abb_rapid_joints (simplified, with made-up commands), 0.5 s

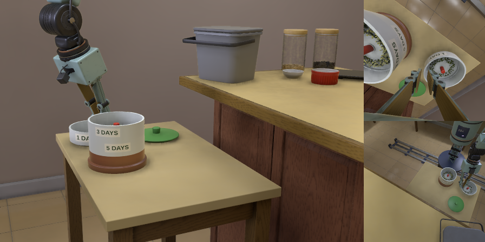R joints -20 59 131 -3 -33 -1, 666 244 76, 37 17 -92, -41 91 0, 22. Torso joints 186. Camera 348 -1030 437, 40 88 -27, 91 -41 1
MoveAbsJ [-20.2,58.5,130.9,-3.1,-33.1,-1.4], v10, fine, tool0;
g_MoveTo 22.0;
Set_torso [185.7];

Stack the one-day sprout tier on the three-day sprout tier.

MoveAbsJ [-19.6,60.7,129.8,-5.1,-34.5,-1.6], v50, fine, tool0;
